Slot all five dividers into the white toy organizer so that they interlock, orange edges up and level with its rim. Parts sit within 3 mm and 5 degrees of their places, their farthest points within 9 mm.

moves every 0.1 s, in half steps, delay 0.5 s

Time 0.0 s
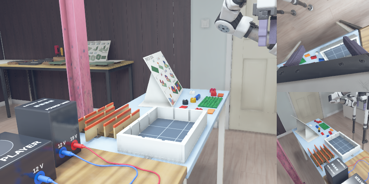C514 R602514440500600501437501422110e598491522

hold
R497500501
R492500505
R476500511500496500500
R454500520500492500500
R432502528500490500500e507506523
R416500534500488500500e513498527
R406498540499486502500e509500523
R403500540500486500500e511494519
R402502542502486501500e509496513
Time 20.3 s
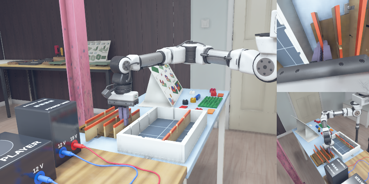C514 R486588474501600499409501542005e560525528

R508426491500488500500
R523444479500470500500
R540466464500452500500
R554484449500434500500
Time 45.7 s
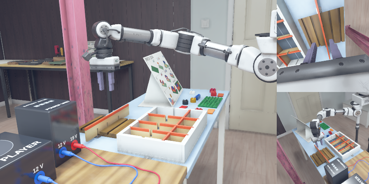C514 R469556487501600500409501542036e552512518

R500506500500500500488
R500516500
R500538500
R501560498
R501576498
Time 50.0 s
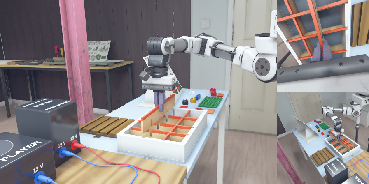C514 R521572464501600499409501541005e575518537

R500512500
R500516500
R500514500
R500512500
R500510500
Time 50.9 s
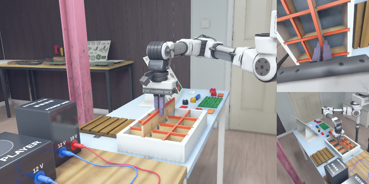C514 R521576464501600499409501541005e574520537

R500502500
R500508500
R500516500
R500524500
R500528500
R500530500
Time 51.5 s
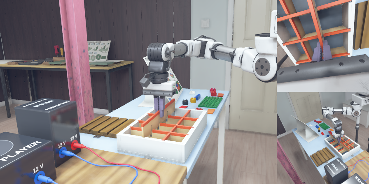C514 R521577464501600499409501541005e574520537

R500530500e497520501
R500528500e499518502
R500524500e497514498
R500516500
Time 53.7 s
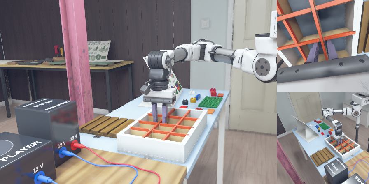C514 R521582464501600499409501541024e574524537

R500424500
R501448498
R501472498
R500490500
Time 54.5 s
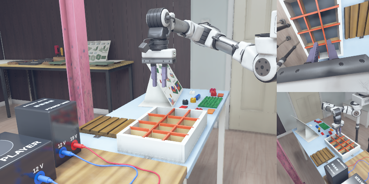C514 R521548463500600499409501541024e575506534

hold
hold
hold
hold
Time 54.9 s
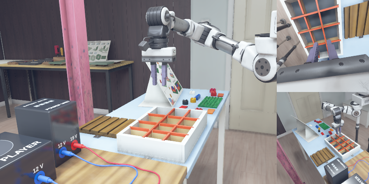C514 R521547463501600500409501541024e575506534

hold
hold
hold
hold
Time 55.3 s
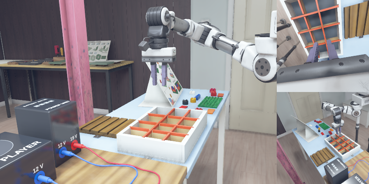C514 R521547463501600500409501541024e575506534

done
